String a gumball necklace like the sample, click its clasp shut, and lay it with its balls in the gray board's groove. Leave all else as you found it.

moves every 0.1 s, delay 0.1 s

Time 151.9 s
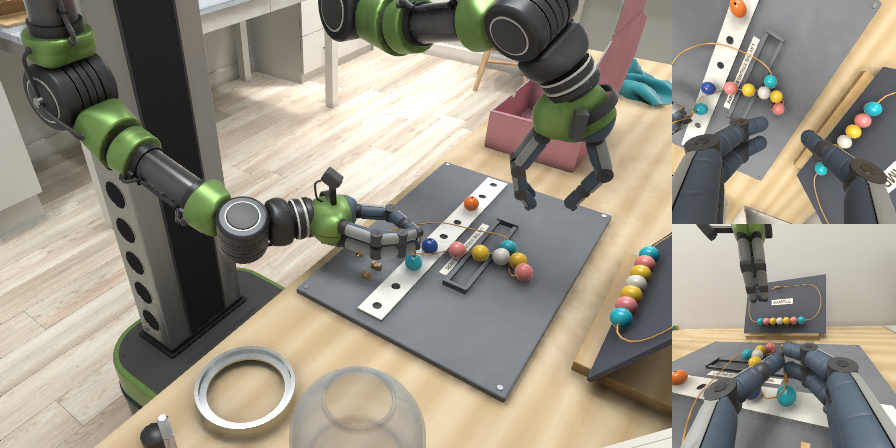C536 R526615400593500464464500407000t500492645i512507646m488507647e401580446 L569597396500600500598500478034t500526645i512475646m488475646e509556474

R499509501
hold
R500503501
hold
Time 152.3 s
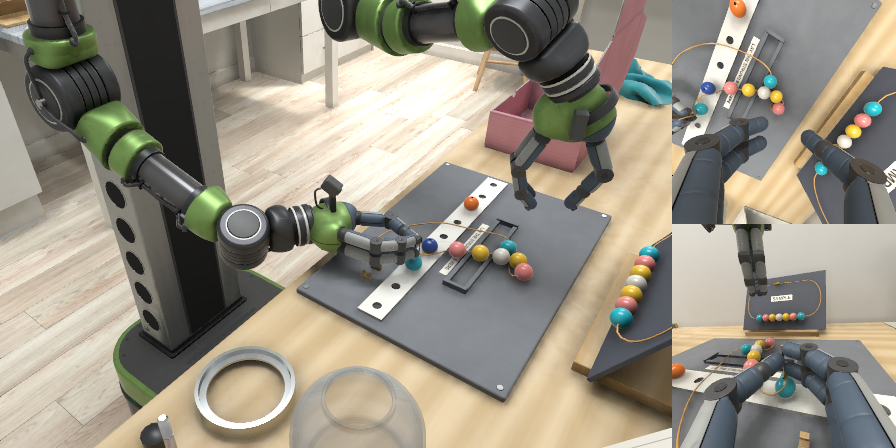C536 R526618400593500464464500407000t500492645i512507646m488507647e402580446 L569597396500600500598500478034t500526645i512475646m488475646e509556474

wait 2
Rt500504499
Rt500501499i500499499m500499499
Rt500496500i500504500m500504500
Rt500493501i500508500m500508500
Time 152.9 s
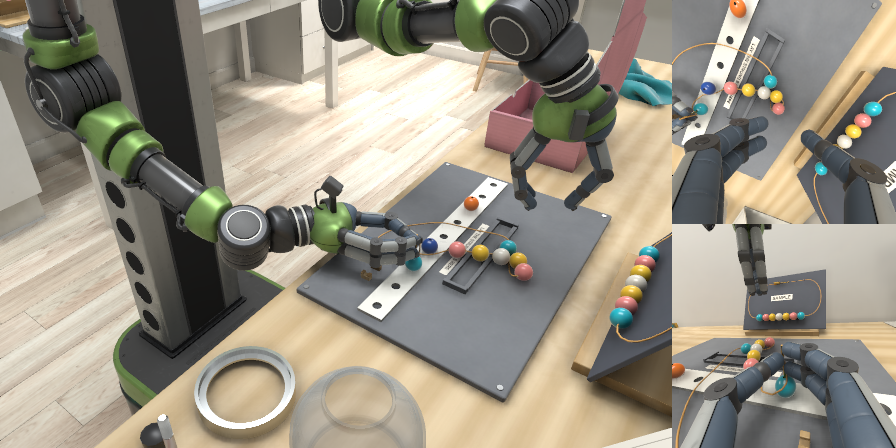C536 R526618400593500464464500407000t500492645i512507646m488507647e402580446 L569597396500600500598500478034t500526645i512475646m488475646e509556474

Rt500493501i500508500m500508500
Ri500505500
hold
Rm500501500
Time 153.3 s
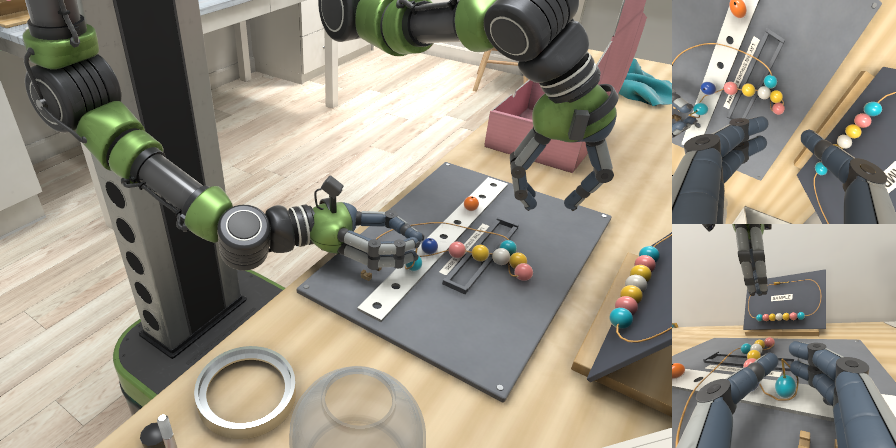C536 R526618400593500464464500407013t500484646i512514646m488514646e402580446 L569597396500600500598500478034t500526645i512475646m488475646e509556474

L497499501
L486501501
R498499501 L473504500499501500500
R491498504500499500500 L456508498499502500500
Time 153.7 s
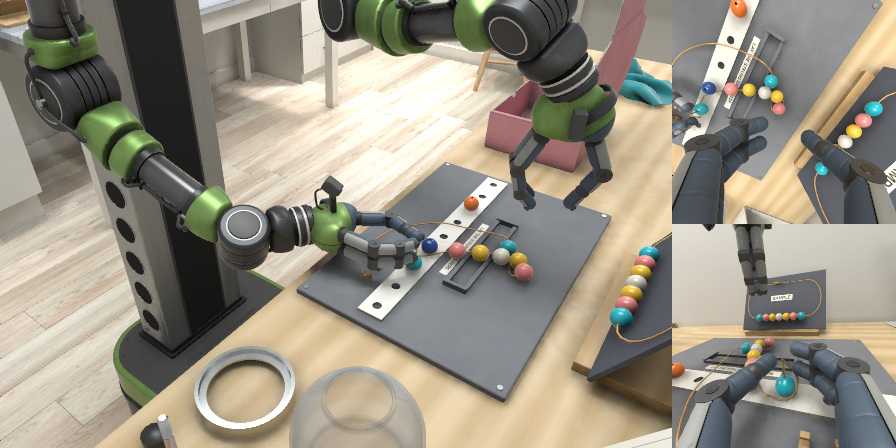C536 R526618400593500464464500407014t500484646i512515646m488515646e402580446 L569597396500600500598500478034t500526645i512475646m488475646e509557474

R481496507499497500500 L445510497500503500500
R467490509499491500500 L438512497500504500500
R457484510499486500500 L437513498500504500500
R452479510500485500500 L439517502500504500500
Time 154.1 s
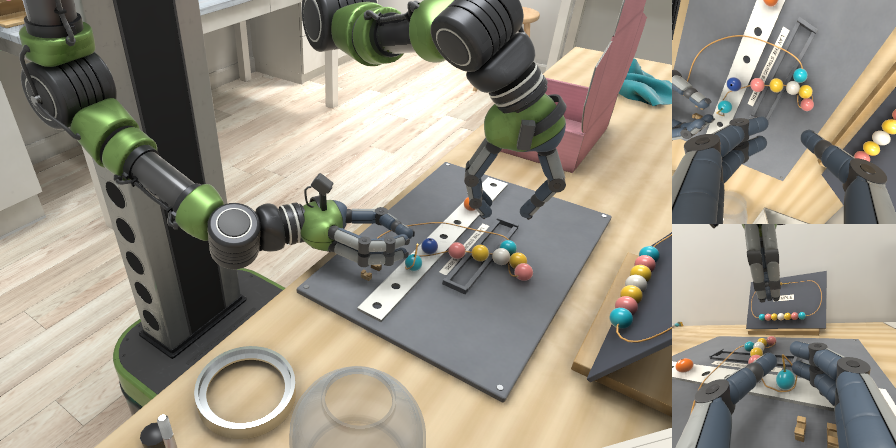C536 R521617402595500468468500405014t500484646i512515646m488515646e399579448 L553600395500600500597500475034t500526645i512475646m488475646e500562477

R454478510500487500500 L443521507500503500500
R468483507500491500500 L453525513500503500500
R483490505 L464525515
L479518513
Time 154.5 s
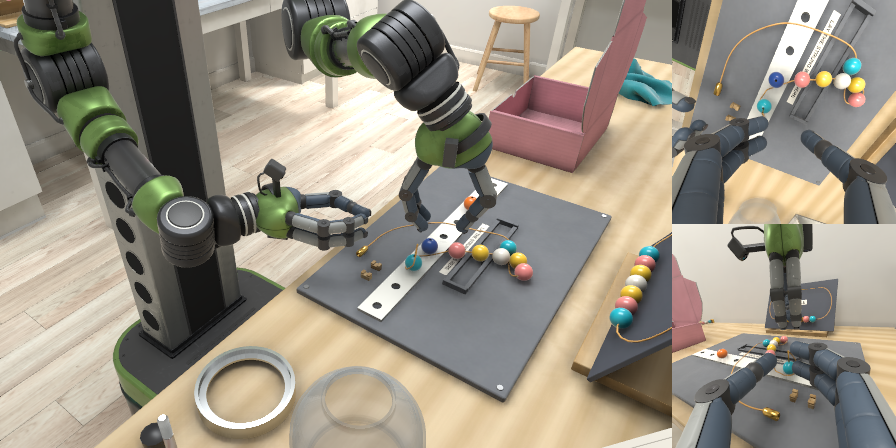C536 R506611405598500482482500402014t500484646i512515646m488515646e395577457 L534607397501600500596499472034t500526645i512475646m488475646e491568483

L490509507500501501500
hold
hold
hold
